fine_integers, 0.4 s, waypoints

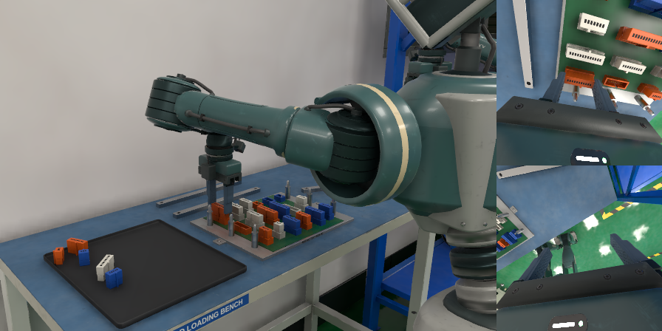R 362 -357 272, 0 0 -100, -13 -99 0, 110. L 518 187 52, 1 0 -100, -98 -18 -1, 51. Base. Camera -439 720 483, 81 -52 -29, -54 -84 1
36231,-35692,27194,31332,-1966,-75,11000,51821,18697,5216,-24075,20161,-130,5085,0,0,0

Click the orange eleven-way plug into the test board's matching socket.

36300,-35680,27180,31330,-1965,-82,11000,51821,18697,3616,-24081,20168,-99,4147,5,-9,0
